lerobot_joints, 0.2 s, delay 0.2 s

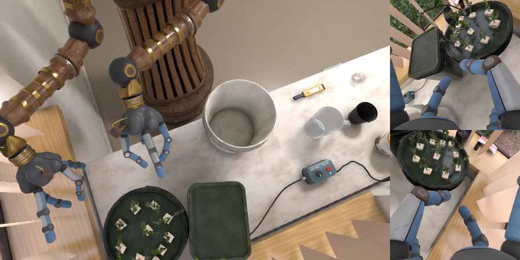R joints 22 13 20 100 36 -84 58, 699 -522 1074, 72 22 -66, 2 -96 -29, 30, tips 0 -25 179, 146 0 158, 0 25 179, -146 0 157. L joints -32 21 -28 87 -36 -72 156, 676 -256 1077, 82 -7 -56, 0 -99 13, 36, tips 0 28 179, 146 0 158, -1 -27 179, -146 0 157. Torso joints 598. Camera 840 -194 1902, -24 12 -96, 38 92 2
{"right_j1.pos": 22.3, "right_j2.pos": 13.0, "right_j3.pos": 20.4, "right_j4.pos": 99.7, "right_j5.pos": 36.5, "right_j6.pos": -84.5, "right_j7.pos": 58.1, "right_grip.pos": 15, "right_thumb_x.pos": 0.0, "right_thumb_y.pos": -24.6, "right_thumb_z.pos": 178.7, "right_index_x.pos": 145.8, "right_index_y.pos": 0.0, "right_index_z.pos": 157.6, "right_middle_x.pos": -0.1, "right_middle_y.pos": 24.6, "right_middle_z.pos": 178.8, "right_ring_x.pos": -145.9, "right_ring_y.pos": 0.0, "right_ring_z.pos": 157.3, "left_j1.pos": -32.0, "left_j2.pos": 21.0, "left_j3.pos": -27.9, "left_j4.pos": 86.5, "left_j5.pos": -36.0, "left_j6.pos": -72.3, "left_j7.pos": 156.4, "left_grip.pos": 18, "left_thumb_x.pos": 0.0, "left_thumb_y.pos": 27.8, "left_thumb_z.pos": 178.9, "left_index_x.pos": 145.7, "left_index_y.pos": 0.0, "left_index_z.pos": 157.6, "left_middle_x.pos": -0.6, "left_middle_y.pos": -27.4, "left_middle_z.pos": 178.9, "left_ring_x.pos": -146.1, "left_ring_y.pos": 0.0, "left_ring_z.pos": 157.4, "t1.pos": 597.8}

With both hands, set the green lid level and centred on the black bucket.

{"right_j1.pos": 22.3, "right_j2.pos": 12.9, "right_j3.pos": 20.4, "right_j4.pos": 100.1, "right_j5.pos": 36.5, "right_j6.pos": -84.7, "right_j7.pos": 58.3, "right_grip.pos": 15, "right_thumb_x.pos": 0.0, "right_thumb_y.pos": -24.5, "right_thumb_z.pos": 178.7, "right_index_x.pos": 145.9, "right_index_y.pos": 0.0, "right_index_z.pos": 157.5, "right_middle_x.pos": -0.1, "right_middle_y.pos": 24.5, "right_middle_z.pos": 178.9, "right_ring_x.pos": -146.0, "right_ring_y.pos": 0.0, "right_ring_z.pos": 157.2, "left_j1.pos": -32.0, "left_j2.pos": 20.8, "left_j3.pos": -27.9, "left_j4.pos": 86.8, "left_j5.pos": -36.0, "left_j6.pos": -72.4, "left_j7.pos": 156.3, "left_grip.pos": 18, "left_thumb_x.pos": 0.0, "left_thumb_y.pos": 27.8, "left_thumb_z.pos": 178.9, "left_index_x.pos": 145.1, "left_index_y.pos": 0.0, "left_index_z.pos": 158.4, "left_middle_x.pos": -0.5, "left_middle_y.pos": -27.3, "left_middle_z.pos": 178.9, "left_ring_x.pos": -145.4, "left_ring_y.pos": 0.0, "left_ring_z.pos": 158.2, "t1.pos": 597.9}
